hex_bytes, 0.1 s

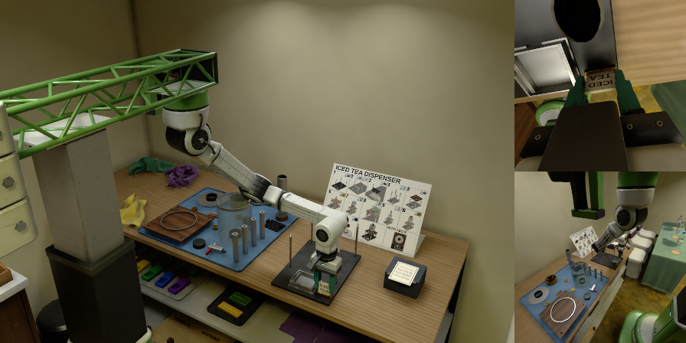R 215 1014 1234, 0 100 -1, 85 0 -53, 43. Base. Camera 1073, -1 42 91, 100 2 0

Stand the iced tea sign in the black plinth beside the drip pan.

800800800807800802650800800800
